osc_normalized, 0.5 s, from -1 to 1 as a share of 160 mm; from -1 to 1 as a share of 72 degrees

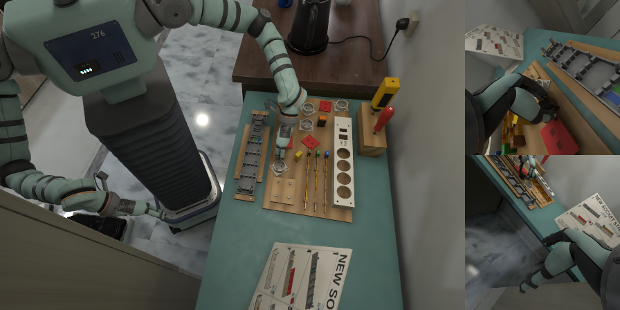R 439 -50 109, 0 0 -100, 47 88 0, 81, tips 13 -10 103, 18 89 104, 3 90 105. L 372 430 35, -1 0 -100, -83 56 1, 33, tips 13 -17 104, 17 -62 105, 3 -62 105. Base. Camera 769 163 819, -50 12 -86, 38 92 -9

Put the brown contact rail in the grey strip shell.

[0.000, 0.000, 0.000, 0.000, 0.000, 0.000, -1.00, 0.000, 0.000, 0.000, 0.000, 0.000, 0.000, 0.000, 0.000, 0.000, -0.001, 0.002, 0.182, 0.000, 0.000, 0.000, 0.17, 0.000, 0.000, 0.000, 0.000, 0.000, 0.000, 0.000, 0.000, 0.000, 0.000, 0.000, 0.000]
